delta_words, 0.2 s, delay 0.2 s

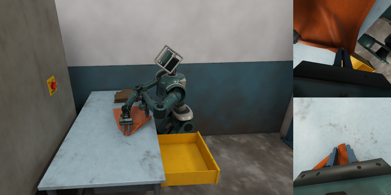R -173 869 1235, 5 74 -67, -100 6 -1, 27. L -2 777 1360, 10 100 -1, 88 -8 46, 5. Base. Camera 1686, 0 41 91, 100 1 0

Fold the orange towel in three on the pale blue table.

R right 1 down 4 tipaway 0 close 18 L tipaway 0 close 5 B500500500
